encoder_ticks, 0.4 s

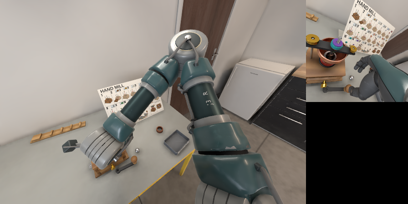R joints 123 26 -120 138 -105 87 -39, 393 -66 163, 1 1 -100, 85 -53 0, 48, tips 14 16 124, 24 79 125, 6 78 126, -10 40 66, -21 40 59. Torso joints 612. Base. Camera 124 -51 587, 66 -44 -61, -56 -83 0
3448,2347,686,3622,850,3042,1604,48,14,16,124,24,79,125,6,78,126,-10,40,66,-21,40,59,612,0,0,2048

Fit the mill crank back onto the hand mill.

3336,2293,611,3596,865,3093,1903,48,15,16,124,24,79,125,6,78,126,-10,40,66,-21,40,59,613,0,0,2048
